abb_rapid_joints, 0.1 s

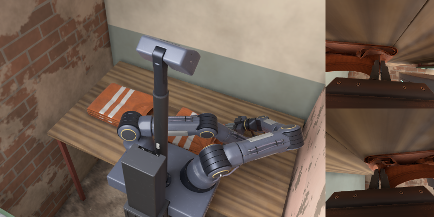R joints 43 69 36 84 0 49 -114, 500 -134 44, -2 84 -54, -100 -2 0, 4. L joints -68 102 -18 45 -13 104 155, 316 -132 44, -1 85 -53, -100 -1 0, 4. Torso joints 585. Base. Camera -668 -347 1340, 62 33 -71, 46 -89 0
T_ROB_R: MoveAbsJ [43.2,68.8,36.2,84.3,0.3,48.9,-114.1], vmax, fine, tool0;
T_ROB_R: g_MoveTo 4.3;
T_ROB_L: MoveAbsJ [-67.5,101.8,-18.2,45.5,-13.4,104.3,155.4], vmax, fine, tool0;
T_ROB_L: g_MoveTo 4.1;
Set_torso [584.8];
Set_base [0.0,0.0,0.0];

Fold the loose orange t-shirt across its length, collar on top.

T_ROB_R: MoveAbsJ [43.6,69.1,36.6,84.1,0.5,48.8,-114.4], vmax, fine, tool0;
T_ROB_R: g_MoveTo 17.3;
T_ROB_L: MoveAbsJ [-67.8,102.0,-18.1,45.5,-13.3,104.4,155.6], vmax, fine, tool0;
T_ROB_L: g_MoveTo 17.1;
Set_base [0.0,-0.1,0.0];
